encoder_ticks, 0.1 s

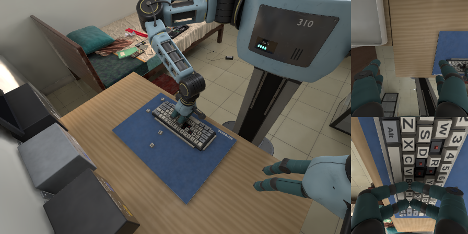R joints 95 45 -120 121 -105 80 -101, 371 -207 36, 0 -25 -97, 100 0 0, 3, tips 19 -9 109, 19 10 109, -19 8 109, -19 -8 109. L joints 113 40 -98 82 -73 99 -48, 524 212 296, 0 0 -100, 0 -100 0, 112, tips 19 66 131, 19 -66 131, -19 -66 131, -19 66 131. Torso joints 689. Base. Camera 682 110 606, -40 -47 -79, -68 73 -9
3130,2562,681,3426,857,2956,895,3,19,-9,109,19,10,109,-19,8,109,-19,-8,109,3335,2506,930,2985,1212,3175,1503,112,19,66,131,19,-66,131,-19,-66,131,-19,66,131,689,0,0,2048

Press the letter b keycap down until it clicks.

3132,2563,682,3428,859,2958,895,0,19,-4,109,19,5,109,-19,4,110,-19,-4,110,3335,2506,930,2985,1212,3175,1503,112,19,66,131,19,-66,131,-19,-66,131,-19,66,131,689,0,0,2048
